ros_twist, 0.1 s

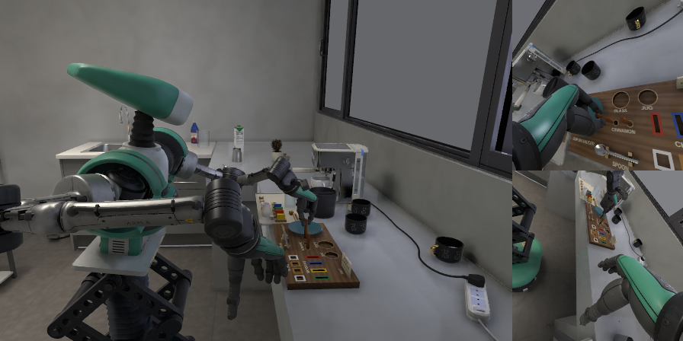R 330 -424 1041, 0 0 -100, 51 86 0, 96, tips 15 -12 123, 21 106 124, 4 106 125, -13 107 122, -28 104 102. L 545 87 950, 3 2 -100, -87 -49 -4, 0, tips 15 -36 125, 16 -57 126, 7 -45 65, -10 -42 58, -22 -41 52. Base. Camera 306 -933 1395, 6 97 -25, 100 -6 1

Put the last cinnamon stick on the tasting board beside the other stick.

right_twist: {linear: {x: 0.000, y: 0.000, z: 0.000}, angular: {x: 0.00, y: 0.00, z: 0.00}}
right_gripper: {position: 0.096}
right_thumb: {thumb_x: 0.000, thumb_y: 0.000, thumb_z: 0.000}
right_index: {index_x: 0.000, index_y: 0.000, index_z: 0.000}
right_middle: {middle_x: 0.000, middle_y: 0.000, middle_z: 0.000}
right_ring: {ring_x: 0.000, ring_y: 0.000, ring_z: 0.000}
right_little: {little_x: 0.000, little_y: 0.000, little_z: 0.000}
left_twist: {linear: {x: 0.001, y: -0.005, z: -0.007}, angular: {x: 0.00, y: 0.00, z: 0.00}}
left_gripper: {position: 0.000}
left_thumb: {thumb_x: 0.000, thumb_y: 0.000, thumb_z: 0.000}
left_index: {index_x: 0.000, index_y: 0.000, index_z: 0.000}
left_middle: {middle_x: 0.000, middle_y: 0.000, middle_z: 0.000}
left_ring: {ring_x: 0.000, ring_y: 0.000, ring_z: 0.000}
left_little: {little_x: 0.000, little_y: 0.000, little_z: 0.000}
cmd_vel: {linear: {x: 0.000, y: 0.000}, angular: {z: 0.00}}
